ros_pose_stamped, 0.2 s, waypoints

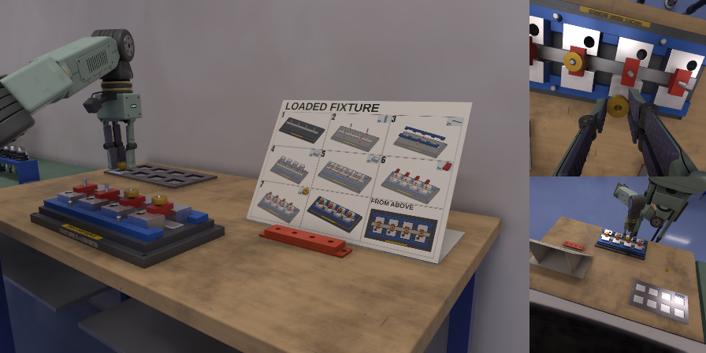R 522 -177 1002, 0 0 -100, -27 96 0, 28. Base. Camera 53 -1027 1164, 72 66 -22, 67 -74 -2
pose: {position: {x: 0.5223, y: -0.1771, z: 1.0020}, orientation: {x: 0.136, y: -0.991, z: 0.001, w: 0.000}}
gripper: {position: 0.0279}
base: {forward: 0.0000, left: 0.0000, turn_left: 0.000}

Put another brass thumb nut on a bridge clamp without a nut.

pose: {position: {x: 0.5224, y: -0.1771, z: 1.0015}, orientation: {x: 0.128, y: -0.992, z: 0.003, w: 0.002}}
gripper: {position: 0.0004}
base: {forward: -0.0352, left: 0.0085, turn_left: 0.000}
